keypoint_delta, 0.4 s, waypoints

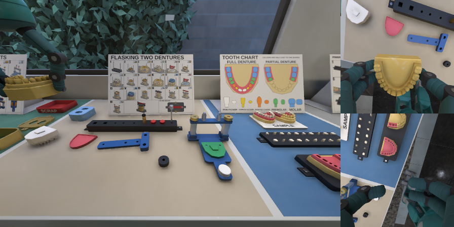R 360 28 134, 1 100 0, 36 0 -93, 34, tips 0 -27 130, 12 25 130, -12 25 131. L -264 54 220, 0 100 0, 98 0 22, 64, tips 0 40 145, 12 -42 147, -12 -39 147. Base. Head 0 28. Camera 1070, 0 47 88, 100 0 0

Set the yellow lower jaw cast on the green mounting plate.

R500501500499499505502499496t500500500i500500500m500500500 L644501511488499493515500511t500476494i500519497m500521496
